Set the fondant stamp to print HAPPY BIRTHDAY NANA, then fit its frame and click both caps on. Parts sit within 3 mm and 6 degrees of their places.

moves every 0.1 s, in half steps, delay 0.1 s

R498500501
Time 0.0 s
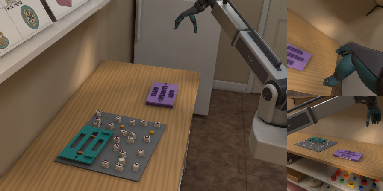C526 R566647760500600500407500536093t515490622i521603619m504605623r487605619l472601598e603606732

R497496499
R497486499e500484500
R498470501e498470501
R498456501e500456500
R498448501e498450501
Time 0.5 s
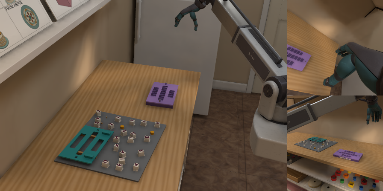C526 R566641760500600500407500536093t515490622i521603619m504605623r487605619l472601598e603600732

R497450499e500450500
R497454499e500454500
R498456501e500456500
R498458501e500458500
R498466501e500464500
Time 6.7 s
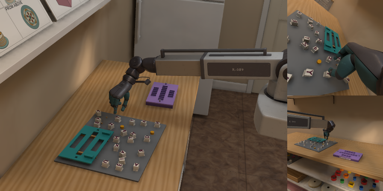C526 R481711631493599492436489424016t515523622i515572623m506537587r491531578l481532571e523659652

R471524460496488501500
R484526478498494501500
R493518492
hold
hold
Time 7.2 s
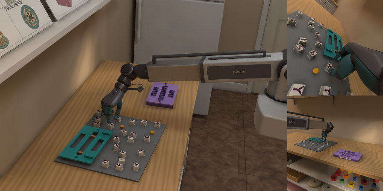C526 R477716625493599490441488420016t515523622i515572623m506537587r491531578l481532571e517664648

hold
R501500502
hold
R501500504
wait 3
R497510503t500502500
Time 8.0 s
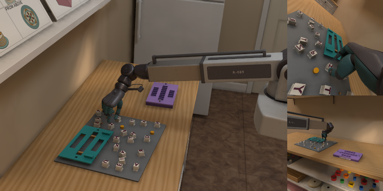C526 R477716625493599490441488420016t515523622i515572623m506537587r491531578l481532571e517664648

R493522505t500504500i500497500
R489528506
R491528505t500504500i500497500
R495522504i500497500
R499516503t500503501i500497500
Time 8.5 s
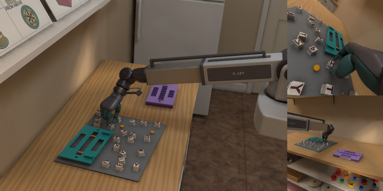C526 R475723626493599490441488420009t515528622i515568623m506537587r491531578l481532571e515670649

R501510502t499503501i500496500
Rt500504500i501495499
Rt500505499i501495499
Rt500504499i500497500l501501500
Rt501508497i501493499m500498497r500499497l501500498
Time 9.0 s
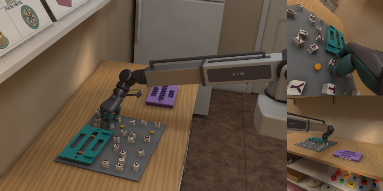C526 R475724626493599490441488420005t515531622i516565622m506537587r491531578l482532571e515671649

Rt501510497i501491499m500498496r500499496l502499496
R499496503i501490498m500498496r500499496
R499480503t501510497m500498496r500499496l502500496
R503460508m500498496r500499496l502500496
R516446528500508500500m500499496r500499496l501499496
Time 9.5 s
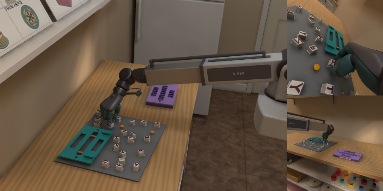C526 R475720626493599490441488420002t515531622i516564622m506533581r492530573l483531565e515667649

R529442556500518500500m500499496r500499496l501499496
R545454584498526501500m500499496r500499496l501499496
R555470606500532500500m500499496r500499496
R562486618500536500500m500499496r500499496l500500498
R562494620500536500500m501499496r500500496
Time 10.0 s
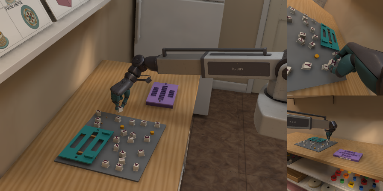C526 R487710649490599492423487437002t515531622i516564622m507532575r492528568l484530559e533659664

R563500622500538500500
R565500621501538497500m500500497r500500497l500501499
R565502621501538497500
R564502624502538499500
R563502622502538499500m500501499r500501498
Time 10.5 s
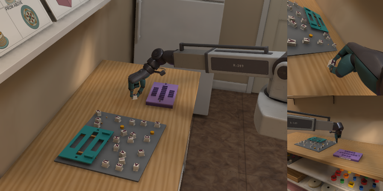C526 R504710681488599495407487467001t515531622i516563622m507532571r492528565l483531557e554658682

R564500624502538499500
R563500622502538499500
R562500620502538499500
R558502613502536499500
R552502604501532497500
